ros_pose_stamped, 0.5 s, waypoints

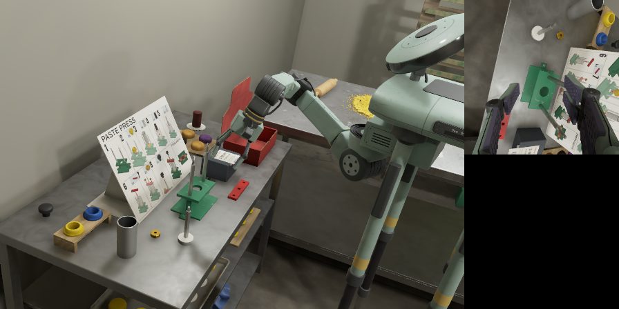R 544 314 1020, 29 28 -92, 79 48 39, 66. Base. Camera -89 1313 1654, 46 -75 -46, -81 -58 13
pose: {position: {x: 0.5444, y: 0.3142, z: 1.0198}, orientation: {x: 0.472, y: 0.858, z: 0.195, w: 0.060}}
gripper: {position: 0.0657}
base: {forward: 0.0000, left: 0.0000, turn_left: 0.000}

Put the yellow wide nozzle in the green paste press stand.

pose: {position: {x: 0.5442, y: 0.3153, z: 1.0199}, orientation: {x: 0.472, y: 0.858, z: 0.195, w: 0.060}}
base: {forward: 0.0001, left: 0.0956, turn_left: -0.033}
